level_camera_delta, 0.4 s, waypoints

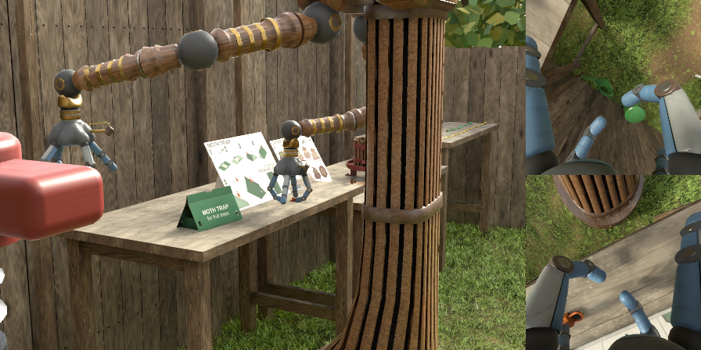R 98 588 2707, -3 99 -13, -98 0 21, 41, tips 0 -30 163, 144 0 160, 0 30 163, -146 0 156. L -560 366 2029, 0 100 0, 78 0 -63, 46, tips 0 33 163, 147 0 157, 0 -33 163, -146 0 157. Base. Camera 615, 0 17 98, 100 1 0

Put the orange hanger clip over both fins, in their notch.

R503484504500504500499i503500497m500499500r501500501 L500500500500500500501t500500500i501500499m500500500r500500500 B500500500
